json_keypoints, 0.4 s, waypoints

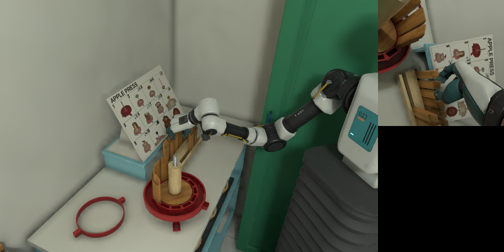R 498 -479 1030, -9 -49 -87, 98 -18 0, 26, tips 15 26 124, 23 67 125, 6 67 125, -9 40 66, -21 39 60. Base. Camera 756 479 1727, -25 -80 -55, -96 28 3
{"arm": {"points": [509.6, -420.3, 1133.6, 475.8, -475.2, 1029.9, 521.2, -483.5, 1029.7], "thumb": [14.9, 26.0, 124.4], "index": [23.3, 66.8, 125.3], "middle": [6.2, 67.5, 125.3], "ring": [-9.4, 40.0, 65.6], "little": [-20.9, 38.9, 59.7]}, "base": [0.0, 0.0, 0.000]}

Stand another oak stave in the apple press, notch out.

{"arm": {"points": [508.4, -421.6, 1133.8, 474.6, -476.5, 1030.1, 520.0, -484.7, 1029.9], "thumb": [14.9, 26.1, 124.4], "middle": [6.2, 68.2, 125.3], "little": [-20.7, 39.0, 59.7]}, "base": [15.4, 10.4, -0.044]}
